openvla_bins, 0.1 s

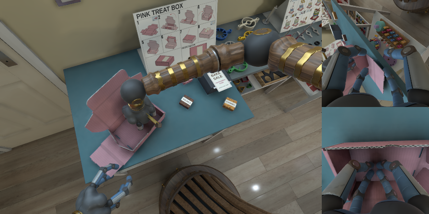R -95 56 777, -2 37 93, -100 6 -5, 17, tips 0 -19 179, 18 0 179, 0 18 179, -19 0 179. L -172 292 662, 44 -32 84, 23 94 24, 76, tips 0 48 179, 48 0 179, 0 -48 179, -48 1 179. Base. Camera 763, 2 -38 -93

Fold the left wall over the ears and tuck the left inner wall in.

128 128 128 128 128 128 33 128 128 128 128 128 128 129 128 128 128 128 128 122 120 129 126 128 128 99 128 128 128 128 128 128 128 128 128 128 128 128 128 128 128
